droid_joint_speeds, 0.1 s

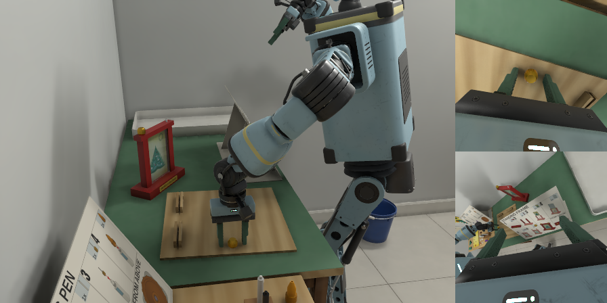R joints 76 64 -24 131 -77 81 43, 375 -210 466, 39 63 -68, 48 -76 -43, 110. L joints 87 104 -122 110 74 -45 -43, 177 567 26, 0 0 -100, 81 59 0, 52. Torso joints 496. Base. Camera -233 1371 652, 43 -82 -38, -89 -46 -1

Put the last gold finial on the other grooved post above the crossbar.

[0.00, 0.00, 0.00, 0.00, 0.00, 0.00, 0.00, 0.00, 0.00, -0.02, 0.00, -0.02, 0.01, 0.00, 0.00, 0.89, 0.000, 0.000, 0.000, 0.00]
